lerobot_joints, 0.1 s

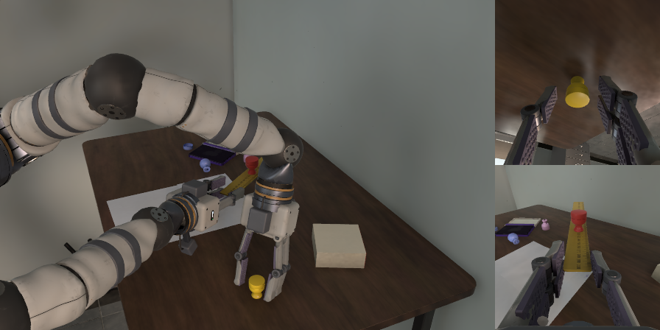R joints 106 -21 80 67 23 7 -117, 367 396 100, 13 97 -23, 99 -13 0, 33. L joints 146 -10 -37 81 57 -73 -144, 487 248 33, -5 -34 -94, 99 -14 0, 52. Torso joints 368. Camera 704 -320 589, -33 81 -48, 93 38 -1
{"right_j1.pos": 105.6, "right_j2.pos": -20.8, "right_j3.pos": 79.6, "right_j4.pos": 67.2, "right_j5.pos": 23.4, "right_j6.pos": 7.2, "right_j7.pos": -116.6, "right_grip.pos": 27, "left_j1.pos": 145.6, "left_j2.pos": -10.1, "left_j3.pos": -36.7, "left_j4.pos": 80.7, "left_j5.pos": 57.2, "left_j6.pos": -73.4, "left_j7.pos": -144.4, "left_grip.pos": 43, "t1.pos": 367.7}

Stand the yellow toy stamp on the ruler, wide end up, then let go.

{"right_j1.pos": 105.6, "right_j2.pos": -20.8, "right_j3.pos": 79.6, "right_j4.pos": 67.2, "right_j5.pos": 23.4, "right_j6.pos": 7.2, "right_j7.pos": -116.6, "right_grip.pos": 23, "left_j1.pos": 145.6, "left_j2.pos": -10.1, "left_j3.pos": -36.7, "left_j4.pos": 80.7, "left_j5.pos": 57.2, "left_j6.pos": -73.4, "left_j7.pos": -144.4, "left_grip.pos": 20, "t1.pos": 367.7}
